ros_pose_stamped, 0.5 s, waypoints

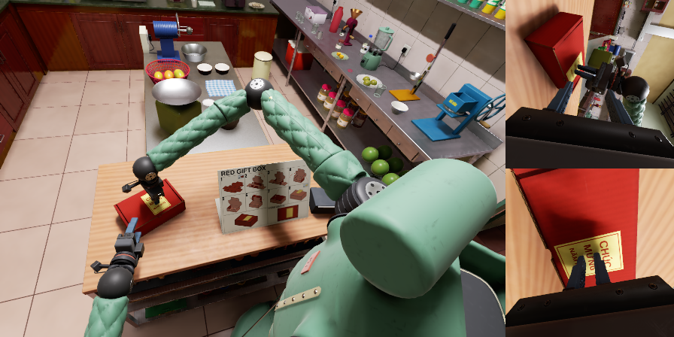R 790 -120 91, 3 -1 -100, 95 -32 3, 16. L 711 42 183, 52 -80 -29, 16 -24 96, 60. Base. Camera 257 257 1006, 21 -63 -75, -88 -45 13
right_pose: {position: {x: 0.7901, y: -0.1199, z: 0.0914}, orientation: {x: 0.812, y: 0.584, z: 0.008, w: 0.011}}
right_gripper: {position: 0.0162}
left_pose: {position: {x: 0.7110, y: 0.0425, z: 0.1833}, orientation: {x: 0.769, y: 0.229, z: 0.169, w: 0.573}}
left_gripper: {position: 0.0600}
base: {forward: 0.0000, left: 0.0000, turn_left: 0.000}

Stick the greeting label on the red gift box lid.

right_pose: {position: {x: 0.7896, y: -0.1204, z: 0.0778}, orientation: {x: 0.811, y: 0.584, z: 0.008, w: 0.011}}
left_pose: {position: {x: 0.7104, y: 0.0429, z: 0.1834}, orientation: {x: 0.769, y: 0.230, z: 0.169, w: 0.573}}
